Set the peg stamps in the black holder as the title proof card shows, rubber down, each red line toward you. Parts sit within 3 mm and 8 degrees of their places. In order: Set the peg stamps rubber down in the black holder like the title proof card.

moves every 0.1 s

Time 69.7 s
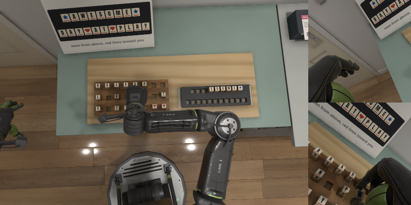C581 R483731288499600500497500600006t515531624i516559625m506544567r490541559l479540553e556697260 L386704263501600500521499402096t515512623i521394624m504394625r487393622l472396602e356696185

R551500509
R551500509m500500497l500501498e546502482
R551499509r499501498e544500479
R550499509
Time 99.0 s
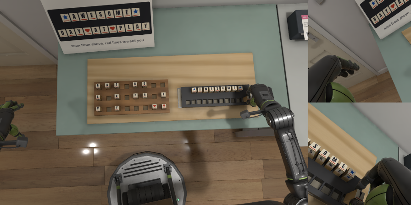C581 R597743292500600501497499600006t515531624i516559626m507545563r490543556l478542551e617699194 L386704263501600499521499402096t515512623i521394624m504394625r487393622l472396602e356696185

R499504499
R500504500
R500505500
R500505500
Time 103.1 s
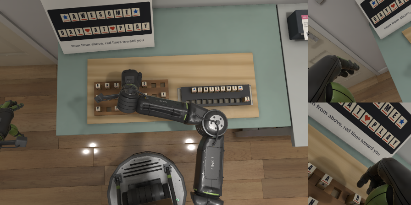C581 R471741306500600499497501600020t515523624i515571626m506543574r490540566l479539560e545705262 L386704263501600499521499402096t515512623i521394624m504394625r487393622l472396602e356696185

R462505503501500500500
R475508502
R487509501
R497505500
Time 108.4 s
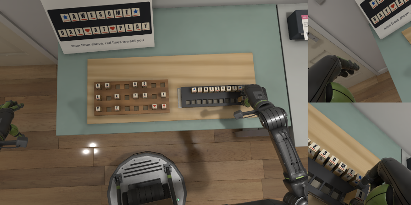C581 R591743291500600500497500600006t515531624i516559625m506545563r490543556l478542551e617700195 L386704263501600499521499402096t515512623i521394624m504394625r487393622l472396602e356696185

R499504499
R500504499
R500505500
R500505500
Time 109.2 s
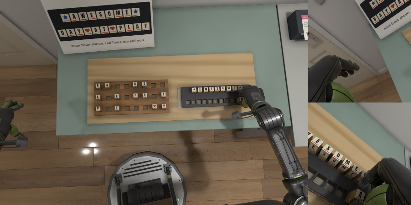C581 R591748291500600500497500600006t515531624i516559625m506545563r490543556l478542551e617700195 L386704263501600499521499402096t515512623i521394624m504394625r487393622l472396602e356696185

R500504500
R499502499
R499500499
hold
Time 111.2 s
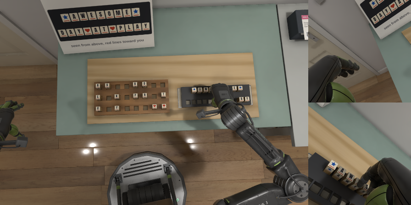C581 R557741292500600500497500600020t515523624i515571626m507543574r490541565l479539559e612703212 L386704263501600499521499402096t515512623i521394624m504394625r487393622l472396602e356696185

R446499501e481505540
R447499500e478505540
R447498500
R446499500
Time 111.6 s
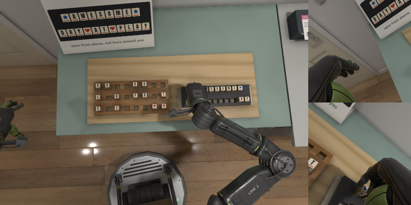C581 R533741293500600500497500600020t515523624i515571626m507543574r490540566l479539559e602705230 L386704263501600499521499402096t515512623i521394624m504394625r487393622l472396602e356696185

R446500499
R447499499
R447498500e459500535
R447498500e456498532
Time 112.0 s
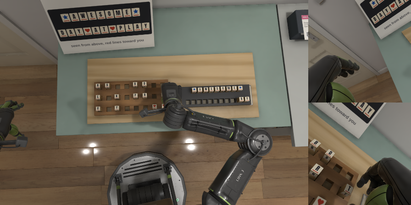C581 R509741293500600499497501600020t515523624i515571626m507543574r490540566l479539559e585707247 L386705263501600499521499402096t515512623i521394624m504394625r487393622l472396602e356696185

R447499500501500500500e452498529
R447499500
R447499499
R447498500
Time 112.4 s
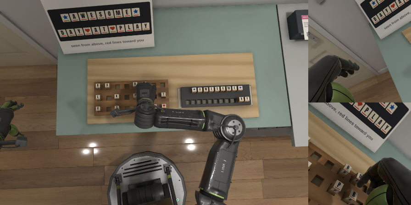C581 R485741293500600500497500600020t515523624i515571626m507543574r490540566l479539559e563707258 L386704263501600499521499402096t515512623i521394624m504394625r487393622l472396602e356696185

R448499500
R448499500
R448499500e448495505
R448499500e449495501
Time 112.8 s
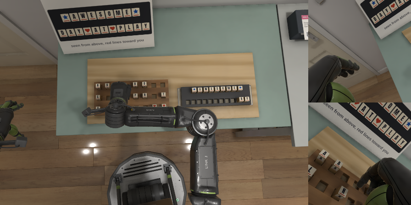C581 R461741294500600499497501600020t515523624i515571626m507543574r490540566l479539559e540706262 L386704263501600499521499402096t515512623i521394624m504394625r487393622l472396602e356696185

R449499500e449497497
R453502499e453498495
R461505500e459498493
R474508500
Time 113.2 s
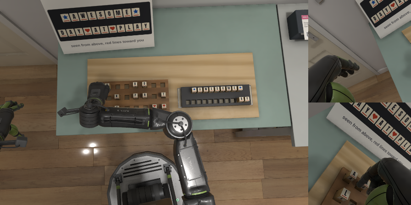C581 R441743294500600499497501600020t515523624i515571626m507543574r490540566l479539559e519705260 L386704263501600499521499402096t515512623i521394624m504394625r487393622l472396602e356697185

R487507500
R497507499
hold
hold
hold
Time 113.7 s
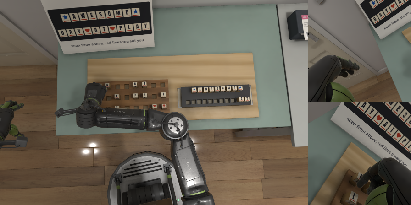C581 R439745294500600500497500600020t515523624i515571626m507543574r490540566l479539559e516706259 L386704263501600499521499402096t515512623i521394624m504394625r487393622l472396602e356696185

hold
hold
R503499500
hold
hold
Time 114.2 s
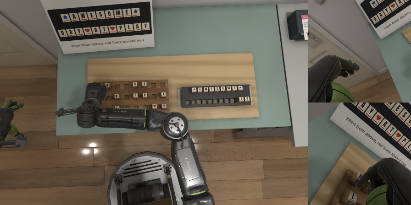C581 R440745294500600500497500600020t515523624i515571626m507543574r490540566l479539559e517706259 L386704263501600499521499402096t515512623i521394624m504394625r487393622l472396602e356696185

hold
R501504499t500505500i500494500
R501510499501499500500
R501512499i500494500
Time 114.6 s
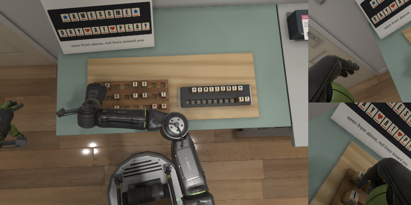C581 R440748294500600500496500600014t515526624i515567626m507543574r490540566l479539559e517707259 L386704263501600499521499402096t515512623i521394624m504394625r487393622l472396602e356696185

R501509499500500500500t500504500i500493500
R501504500t500504500i501493500
Rt500504500i501493500
R501499499t500504500i501493500
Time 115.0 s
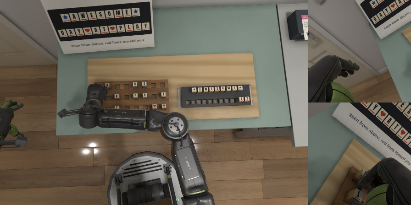C581 R440750294500600500496500600007t515530624i516560626m507543574r490540566l479539559e517709259 L386704263501600499521499402096t515512623i521394624m504394625r487393622l472396602e356696185

R501498499t500503499i500495498
R501492499t501509497i502490496m500501498r500501498l500500498
R501482499t502515495i503486494m500500497r500500497
R503469499i502487495m500500497r500500497l501500497
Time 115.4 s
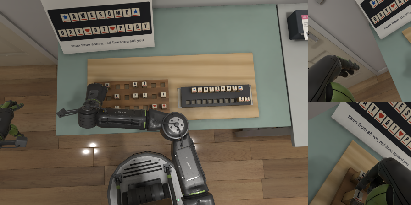C581 R440747294500600500496500600006t515530624i516558625m507544572r490540564l479539558e517707259 L386705263501600499521499402096t515512623i521394624m504394625r487393622l472396602e356696185

R507460499i502486495m500500497r500500497
R522463499m500500497r500500497l501501498e517480504
R538472499m500500497r500500497l500500498 Le500500500
R549485499
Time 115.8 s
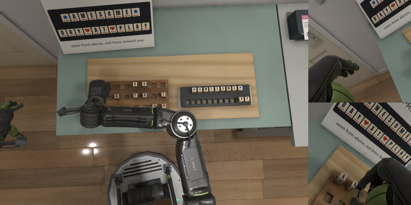C581 R448732294500600500496500600005t515531624i516558625m507544569r490540561l479540555e525699261 L386705263501600499521499402096t515512623i521394624m504394625r487393622l472396602e356696185

R553494499m500500497r500500497l500500498
R554501499
R552499499
R553499498m500500497r500501498l500501498
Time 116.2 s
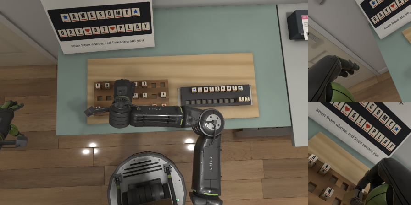C581 R471731294499600501496499600005t515531624i516558625m507544566r490540559l479540553e547701262 L386705263501600499521499402096t515512623i521394624m504394625r487393622l472396602e356696185

R553499498
R554499498
R553500498t502514496m500501499r499501499l500501499e549501483
R553500499
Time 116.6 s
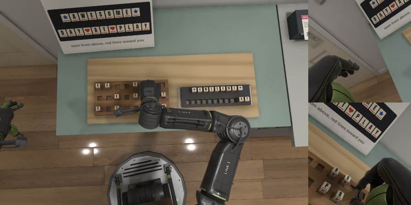C581 R495731293500600501496499600005t515531624i517557625m507544563r490541557l478541551e569703256 L386704263501600499521499402096t515512623i521394624m504394625r487393622l472396602e356696185

R554499499
R553499498499500500500r500502499
R552499498
R552499499
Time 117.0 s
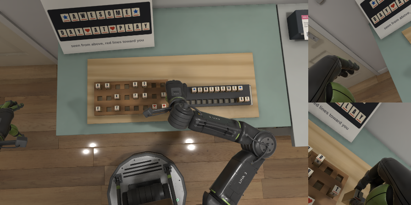C581 R518731292500600500496500600005t516531624i517557625m507545563r490543556l478542551e589704244 L386704263501600499521499402096t515512623i521394624m504394625r487393622l472396602e356696185

R553499499
R553499498
R552499498
R553499499
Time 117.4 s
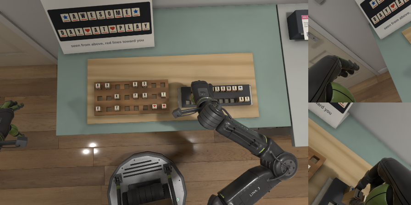C581 R542731292500600500496500600006t516531624i516558626m507545563r490543556l478542551e604704227 L386704263501600499521499402096t515512623i521394624m504394625r487393622l472396602e356696185

R553499499
R553499498
R552500498
R551503498
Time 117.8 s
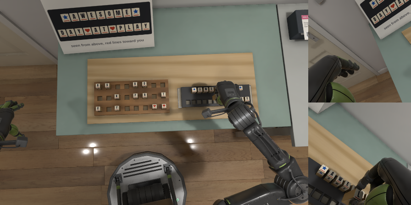C581 R565731292500600501496499600006t516531624i516558626m507545563r490543556l478542551e613702210 L386704263501600499521499402096t515512623i521394624m504394625r487393622l472396602e356696185

R549507498
R542514498
R532520499
R518520499e503501491
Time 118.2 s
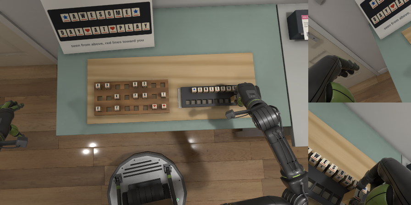C581 R584737291500600501496499600006t516531624i516558626m507545563r490543556l478542551e616699198 L386704263501600499521499402096t515512623i521394624m504394625r487393622l472396602e356696185

R506515499
R501507500
hold
R499500499
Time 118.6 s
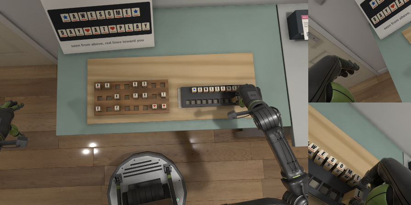C581 R586742291500600501496499600006t516531624i516558626m507545563r490543556l478542551e616700197 L386704263501600499521499402096t515512623i521394624m504394625r487393622l472396602e356696185

hold
hold
hold
R498499500
hold
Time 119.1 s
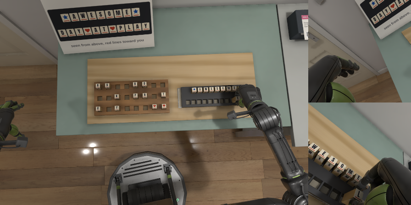C581 R586742291500600501496499600006t516531624i516558626m507545563r490543556l478542551e616700197 L386704263501600499521499402096t515512623i521394624m504394625r487393622l472396602e356696185

R498499499
hold
hold
hold
R500500500
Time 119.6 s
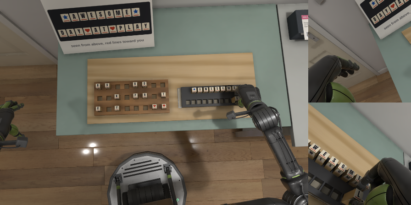C581 R585742291500600501496499600006t516531624i516558626m507545563r490543556l478542551e616700197 L386704263501600499521499402096t515512623i521394624m504394625r487393622l472396602e356696185

R501502501
R501504501
R501504501
R500504500
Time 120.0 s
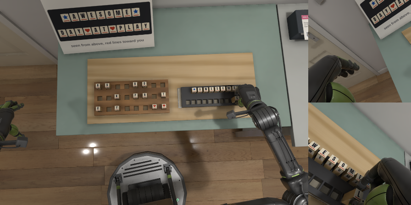C581 R586744292500600501496499600006t516531624i516558626m507545563r490543556l478542551e616700197 L386704263501600499521499402096t515512623i521394624m504394625r487393622l472396602e356696185

R500504499
R500504499
R500504499
R499505500
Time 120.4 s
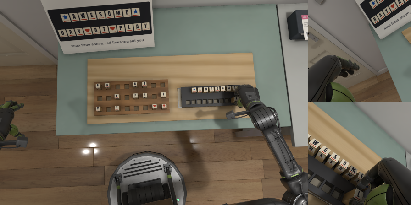C581 R586746292500600501496499600006t516531624i516558626m507545563r490543556l478542551e616700197 L386704263501600499521499402096t515512623i521394624m504394625r487393622l472396602e356696185

R499505500
R499505499499500500500
R500504499
R500502499
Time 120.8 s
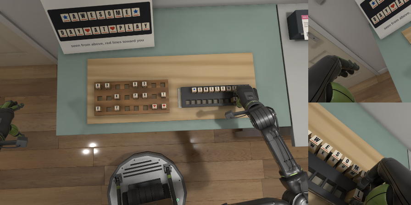C581 R586749292500600500496500600006t516531624i516558626m507545563r490543556l478542551e616700198 L386704263501600499521499402096t515512623i521394624m504394625r487393622l472396602e356696185

hold
hold
R499499499t501512497i501489496
R499500500t500504499i500496499
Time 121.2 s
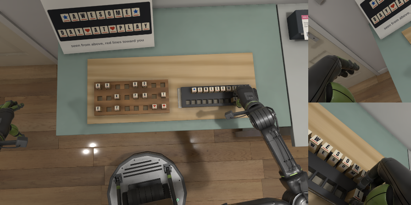C581 R586749292500600500496500600006t516530624i516558626m507545563r490543556l478542551e616700197 L386704263501600499521499402096t515512623i521394624m504394625r487393622l472396602e356696185

Rt500499500i500501500
Rt500497500i500503500
R500498499t500496500i500505500
R500496499t500491500i500513500m500499505r500499502l500499501
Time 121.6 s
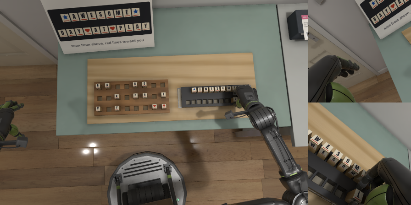C581 R586749292500600500496500600012t516526624i516562626m507545563r490543556l478542551e616700198 L386704263501600499521499402096t515512623i521394624m504394625r487393622l472396602e356696185

R499489500t499494500i499511500m500499504r500498506l501498505
R495483500t499498500i499506500m500498505r500499505l500499504
R480482500m499500506r500499503l500499503
R463483501m499500506r500498504l500500502
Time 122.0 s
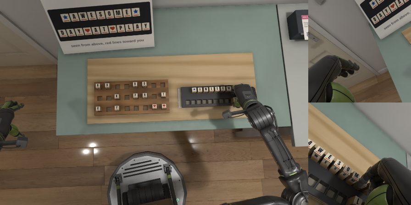C581 R580743292500600500496500600020t515523624i515571626m506543571r490541561l478540555e616700199 L386704263501600499521499402096t515512623i521394624m504394625r487393622l472396602e356696185

R451489501m500501504
R447496502m500500502l501500502
R445499502m500500502r500500502e489506536
R445499501l500500502
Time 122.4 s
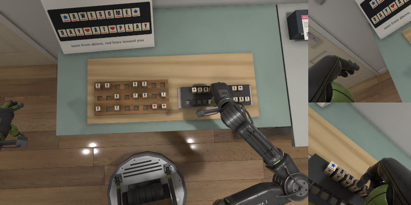C581 R556741293500600500496500600019t515523624i515571626m506543574r490539565l479540557e612704213 L386704263501600499521499402096t515512623i521394624m504394625r487393622l472396602e356696185

R445498501501500500500r500501501l500500502
R445499501r500501501
R446499501e471506542
R445499501e467503542
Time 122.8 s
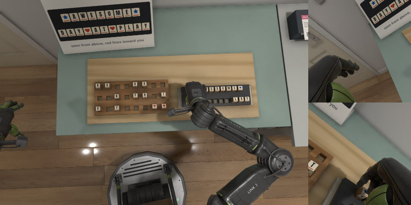C581 R532741294500600500496500600019t515523624i515571626m506543574r490540566l478540559e601707231 L386704263501600499521499402096t515512623i521394624m504394625r487393622l472396602e356696185

R446499501
R446499501
R446499500
R446499500
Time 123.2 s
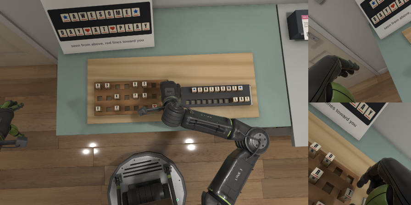C581 R508741295500600500496500600019t515523624i515571626m506543574r490540566l478540559e583708248 L386704263501600499521499402096t515512623i521394624m504394625r487393622l472396602e356696185

R447499501e453498527
R447499501e452498523
R451501501e455500518
R459505500e460500513
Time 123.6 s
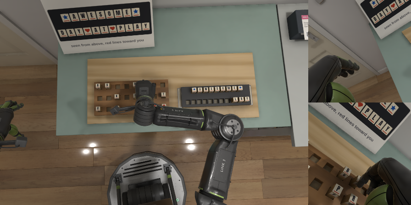C581 R485742295500600499496501600019t515523624i515571626m506543574r490540566l478540559e563708258 L386705263501600499521499402096t515512623i521394624m504394625r487393622l472396602e356696185

R473507500e475503507
R487508499
R496506499
hold
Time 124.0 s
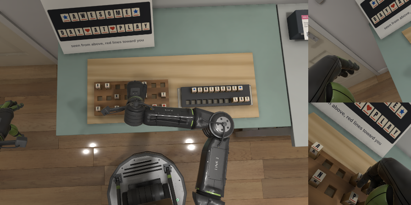C581 R479745296500600500496500600019t515523624i515571626m506543574r490540566l478540559e555709260 L386704263501600499521499402096t515512623i521394624m504394625r487393622l472396602e356696185

hold
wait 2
R502499499
R503499499
hold
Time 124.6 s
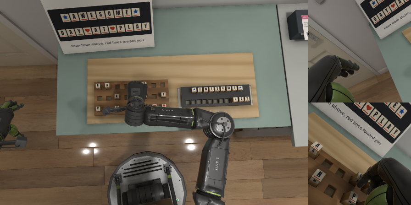C581 R479745296500600500496500600019t515523624i515571626m506543574r490540566l478540559e555710260 L386704263501600499521499402096t515512623i521394624m504394625r487393622l472396602e356696185

R502499500
hold
hold
R501505499t500505500i500494500
R501511499501501500500
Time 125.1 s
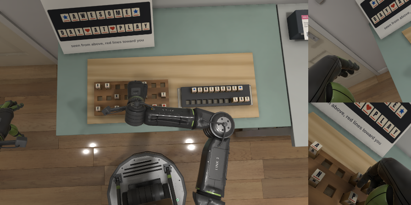C581 R479746296500600500496500600018t515524624i515570626m506543574r490540566l478540559e556710260 L386704263501600499521499402096t515512623i521394624m504394625r487393622l472396602e356696185

R501512499t500505500i500493500
R501509499500500500500t500504500i500493500
Rt500504500i501493500
R501501500t500504500i501493500
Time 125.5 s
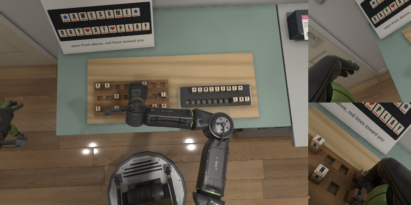C581 R480750296500600500497500600008t515530624i515561626m506543574r490540566l478540559e556712260 L386705263501600499521499402096t515512623i521394624m504394625r487393622l472396602e356696185

Rt500502500i500496499
R501498499t501505499i501493498m500500499r500500499
R501491499t501511497i502489496m500500497r500500497l501500498
R501482499t501515495i502485494
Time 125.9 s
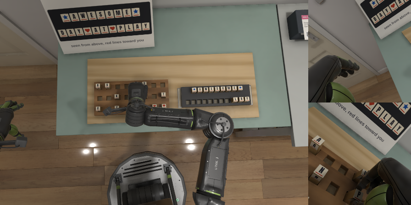C581 R480749296500600500497500600006t515530625i516559626m506543574r490540565l479540559e556712260 L386705263501600499521499402096t515512623i521394624m504394625r487393622l472396602e356696185

R503470499m500500497r500500497l501500497
R507460499t501516495i502485495m500500497r500500497
R522463499m500500497r500500497l500500498e517481497
R538472498m500500497r500500497l500500498e531484492
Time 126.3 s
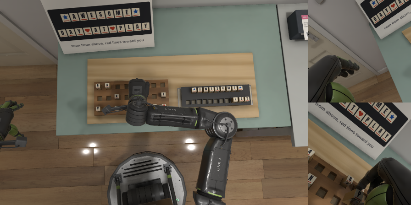C581 R484735296500600500497500600005t515531624i516558626m506544570r490540561l479540556e558705260 L386705263501600499521499402096t515512623i521394624m504394625r487393622l472396602e356696185

R549484497
R552495497m500500497r500500497l500501498
R553499498
R554500497t502515496m500500497r500501498l500501498
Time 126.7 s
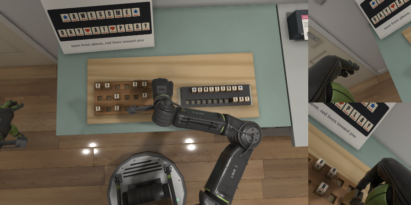C581 R506731295500600501497499600006t515531624i516558626m506544567r490540558l479541553e578704251 L386704263501600499521499402096t515512623i521394624m504394625r487393622l472396602e356696185

R553499497
R553499497m500500497r499501499l500501498e540498467
R554499497e540496462
R554499497499500500500
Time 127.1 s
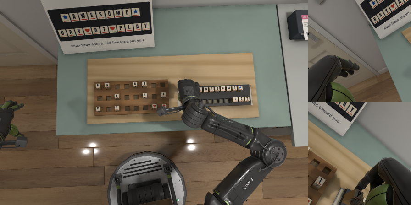C581 R530731293500600501497499600006t515531624i516558626m506544564r490541557l478542551e597704236 L386704263501600499521499402096t515512623i521394624m504394625r487393622l472396602e356696185

R553500497m500501499r500501499
R553500497
R552499497
R553499497r500502499
